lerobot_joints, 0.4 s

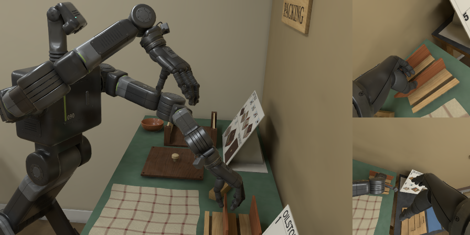R joints 115 27 -74 84 -103 99 -126, 522 -110 477, 0 0 -100, 100 0 0, 96, tips 15 -12 123, 21 106 124, 4 106 125, -13 107 122, -28 104 102. L joints 78 1 -82 51 42 -72 69, 655 7 118, -1 0 -100, -97 -25 1, 20, tips 15 -29 124, 21 -64 126, 4 -64 125, -13 -65 121, -28 -67 109. Torso joints 338. Base. Camera 994 -1031 766, -43 84 -32, 89 46 3
{"right_j1.pos": 114.7, "right_j2.pos": 27.1, "right_j3.pos": -73.8, "right_j4.pos": 84.0, "right_j5.pos": -102.9, "right_j6.pos": 98.7, "right_j7.pos": -125.9, "right_grip.pos": 100, "right_thumb_x.pos": 14.9, "right_thumb_y.pos": -12.0, "right_thumb_z.pos": 123.1, "right_index_x.pos": 21.1, "right_index_y.pos": 105.6, "right_index_z.pos": 124.2, "right_middle_x.pos": 3.9, "right_middle_y.pos": 106.3, "right_middle_z.pos": 125.3, "right_ring_x.pos": -12.5, "right_ring_y.pos": 106.7, "right_ring_z.pos": 121.6, "right_little_x.pos": -28.2, "right_little_y.pos": 104.4, "right_little_z.pos": 102.2, "left_j1.pos": 78.5, "left_j2.pos": 1.5, "left_j3.pos": -82.3, "left_j4.pos": 50.7, "left_j5.pos": 41.9, "left_j6.pos": -72.3, "left_j7.pos": 69.2, "left_grip.pos": 21, "left_thumb_x.pos": 15.2, "left_thumb_y.pos": -29.1, "left_thumb_z.pos": 124.3, "left_index_x.pos": 21.3, "left_index_y.pos": -64.0, "left_index_z.pos": 125.7, "left_middle_x.pos": 3.9, "left_middle_y.pos": -64.0, "left_middle_z.pos": 125.5, "left_ring_x.pos": -12.6, "left_ring_y.pos": -64.9, "left_ring_z.pos": 121.4, "left_little_x.pos": -27.6, "left_little_y.pos": -66.5, "left_little_z.pos": 109.0, "t1.pos": 338.3, "forward.pos": 0.0, "left.pos": 0.0, "turn_left.pos": 0.0}

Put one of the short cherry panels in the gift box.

{"right_j1.pos": 114.7, "right_j2.pos": 27.1, "right_j3.pos": -73.8, "right_j4.pos": 84.0, "right_j5.pos": -102.9, "right_j6.pos": 98.7, "right_j7.pos": -125.9, "right_grip.pos": 100, "right_thumb_x.pos": 14.9, "right_thumb_y.pos": -12.0, "right_thumb_z.pos": 123.1, "right_index_x.pos": 21.1, "right_index_y.pos": 105.6, "right_index_z.pos": 124.3, "right_middle_x.pos": 3.9, "right_middle_y.pos": 106.3, "right_middle_z.pos": 125.3, "right_ring_x.pos": -12.6, "right_ring_y.pos": 106.7, "right_ring_z.pos": 121.6, "right_little_x.pos": -28.2, "right_little_y.pos": 104.3, "right_little_z.pos": 102.2, "left_j1.pos": 76.4, "left_j2.pos": 0.8, "left_j3.pos": -83.1, "left_j4.pos": 49.3, "left_j5.pos": 40.0, "left_j6.pos": -70.6, "left_j7.pos": 70.0, "left_grip.pos": 21, "left_thumb_x.pos": 14.5, "left_thumb_y.pos": -29.1, "left_thumb_z.pos": 124.3, "left_index_x.pos": 21.2, "left_index_y.pos": -64.0, "left_index_z.pos": 125.7, "left_middle_x.pos": 3.9, "left_middle_y.pos": -64.1, "left_middle_z.pos": 125.4, "left_ring_x.pos": -12.6, "left_ring_y.pos": -65.3, "left_ring_z.pos": 121.4, "left_little_x.pos": -27.5, "left_little_y.pos": -66.4, "left_little_z.pos": 108.9, "t1.pos": 338.3, "forward.pos": 0.0, "left.pos": 0.0, "turn_left.pos": 0.0}
